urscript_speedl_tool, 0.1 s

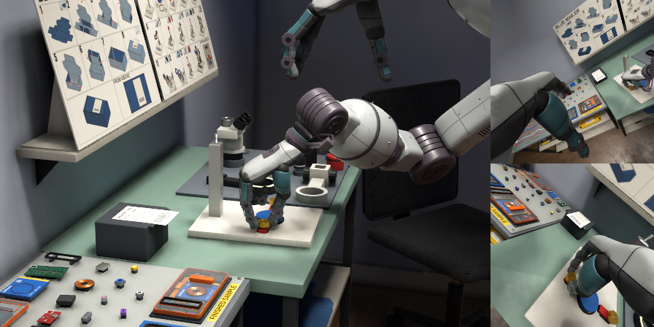R 45 615 1598, -1 100 0, -100 -1 -3, 7, tips 15 39 153, 29 77 156, 8 55 88. L 151 236 1269, 0 100 0, 98 0 -22, 119, tips 22 14 152, 30 -130 154, 6 -130 154. Base. Camera 662, 0 30 96, 100 -1 0

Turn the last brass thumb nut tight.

speedl(in_tool([0.000, 0.000, 0.000, 0.00, 0.00, 0.00]), a=5) # right
rq_move(255) # right
set_thumb([0.000, 0.000, 0.000]) # right
set_index([0.000, 0.000, 0.000]) # right
set_middle([0.000, 0.000, 0.000]) # right
speedl(in_tool([0.000, 0.000, 0.000, 0.00, 0.00, 0.00]), a=5) # left
rq_move(0) # left
set_thumb([0.000, 0.000, 0.000]) # left
set_index([0.000, 0.000, 0.000]) # left
set_middle([0.000, 0.000, 0.000]) # left
set_base([0.000, 0.000, 0.00])
